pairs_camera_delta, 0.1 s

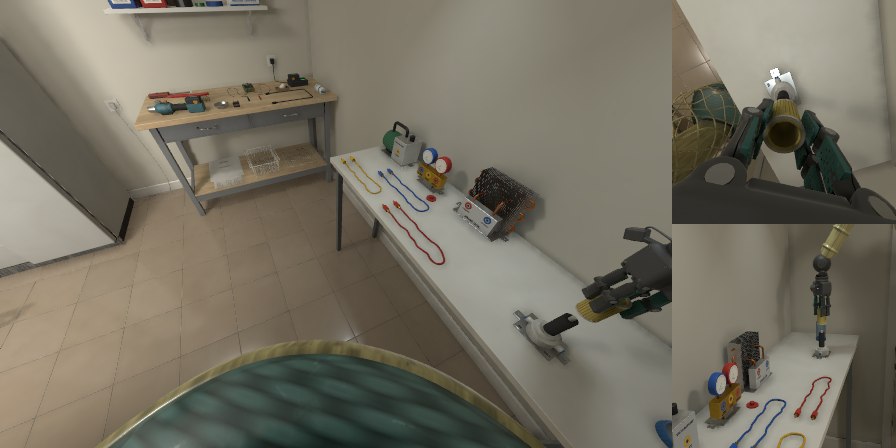R 558 155 454, 1 69 73, 97 17 -18, 38. Camera 1506, 0 -69 -72

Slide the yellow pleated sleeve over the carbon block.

position x=-1 y=+0 z=+0 rotation rx=-0.1 ry=+0.0 rz=+0.0 grip=-2
